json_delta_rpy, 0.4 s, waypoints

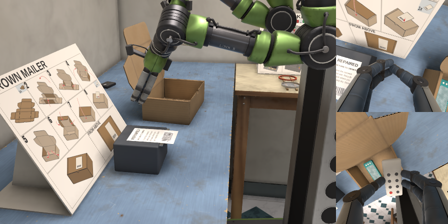R 345 -209 1032, 0 -1 -100, -63 -78 1, 32, tips 0 -22 144, 12 26 146, -12 26 146. L 475 122 931, 42 0 -91, 0 -100 0, 0, tips 0 3 144, 12 -5 146, -12 -5 146. Base. Camera 408 1092 1252, -1 -94 -35, -100 2 -1

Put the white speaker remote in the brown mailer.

{"right": {"position": {"x": -9.1, "y": 50.2, "z": -70.0}, "rotation": {"roll": 0.5, "pitch": 0.1, "yaw": 19.1}, "grip": 0.13, "thumb": {"thumb_x": 0.0, "thumb_y": 26.0, "thumb_z": -11.1}, "index": {"index_x": 0.0, "index_y": -23.9, "index_z": -8.0}, "middle": {"middle_x": 0.0, "middle_y": -23.9, "middle_z": -8.0}}, "left": {"position": {"x": 0.0, "y": -1.0, "z": 0.9}, "rotation": {"roll": -0.1, "pitch": 0.1, "yaw": 0.0}, "thumb": {"thumb_x": 0.0, "thumb_y": -0.2, "thumb_z": -0.1}, "index": {"index_x": 0.0, "index_y": 0.6, "index_z": -0.2}, "middle": {"middle_x": 0.0, "middle_y": 0.4, "middle_z": -0.1}}, "base": {"forward": -0.4, "left": -0.2, "turn_left": 0.0}}
